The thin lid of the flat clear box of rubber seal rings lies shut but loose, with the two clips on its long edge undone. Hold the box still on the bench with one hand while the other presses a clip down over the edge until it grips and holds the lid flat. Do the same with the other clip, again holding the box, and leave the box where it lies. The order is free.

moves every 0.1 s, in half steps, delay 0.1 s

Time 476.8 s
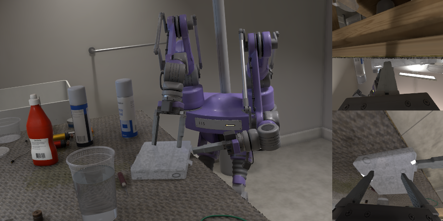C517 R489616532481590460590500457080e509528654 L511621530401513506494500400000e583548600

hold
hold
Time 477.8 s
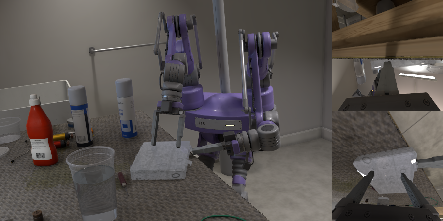C517 R488615532480589458590500457080e509527655 L510621530401514506494500400000e583548600

R518536497 L465506503
R520538496
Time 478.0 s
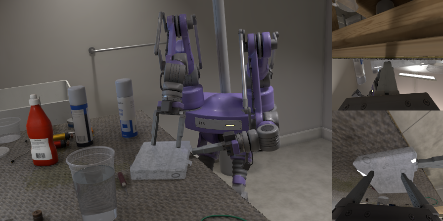C517 R488615532480588457590500457080e509527655 L510621530401514506494500400000e583548600

L465504503
R496504495500500500500 L496504495500500500500
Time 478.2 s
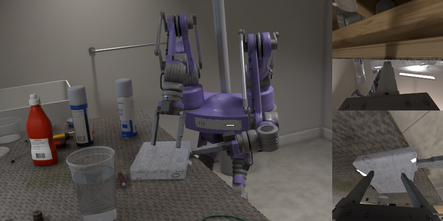C517 R488615532479588457590500457080e509527655 L510621530401513506494500400000e583549600

hold
hold
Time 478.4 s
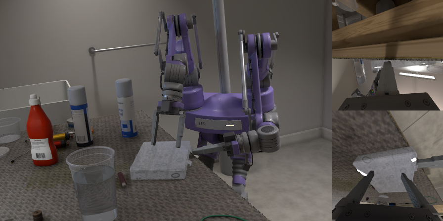C517 R488615531479587456590500457080e509527656 L510622529401513506494500400000e583549600

R502506499504500499500 L498500501
hold
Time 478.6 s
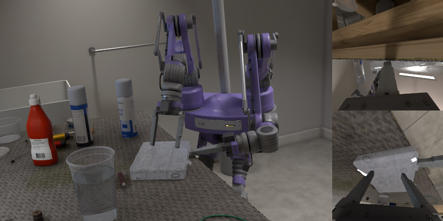C517 R488615531479587456590500457080e509527656 L509622529401513506494500400000e583549600

R502502499 L500500500
R502494499 L504498500
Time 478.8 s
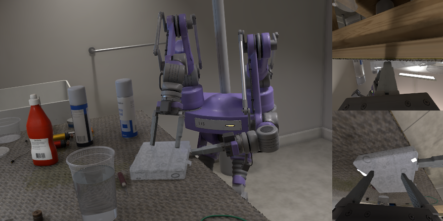C517 R488615531479588457590500457080e509527656 L509622529401513505494500400000e583549600

R502484495500498500500 L508496499
R499478481500490500500 L516492496
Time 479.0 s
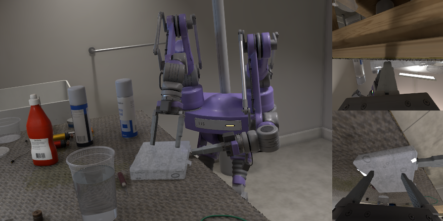C517 R488614531480588457591500457080e509527656 L510621529401513506494500400000e583549600

R494480464498482501500 L517488489
R491490450496476500500 L509486475
